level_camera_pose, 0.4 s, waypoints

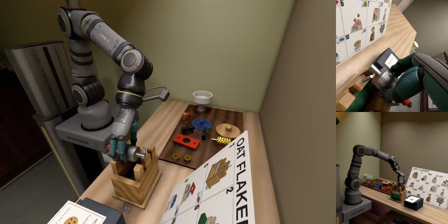R -107 287 290, -2 100 1, -35 0 -94, 32, tips 13 16 104, 18 60 105, 3 61 105. Base. Camera 453, -1 51 86, 100 2 0
R473572323498600501465500406032t500500500i500500500m500500500 B500500500

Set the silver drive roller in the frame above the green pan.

R473578323498600501465500406017t502524493i499484495m500491497
